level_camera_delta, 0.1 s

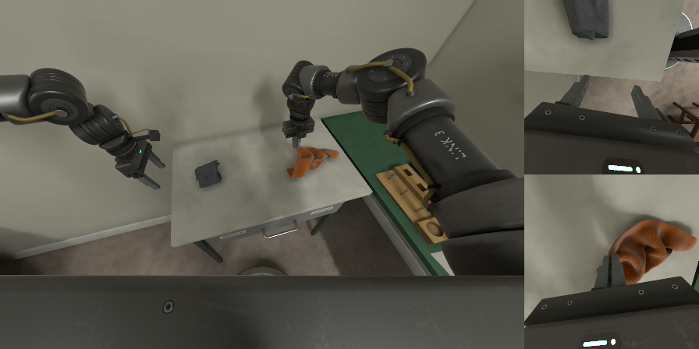R 144 535 531, 8 100 3, 96 -8 25, 3. L -342 472 328, 19 98 0, 15 -3 -99, 75. Base. Head 0 55. Camera 1422, 0 82 57, 100 0 0

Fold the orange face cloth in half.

R498436491500512502497 L529500499501503480500 B500500500
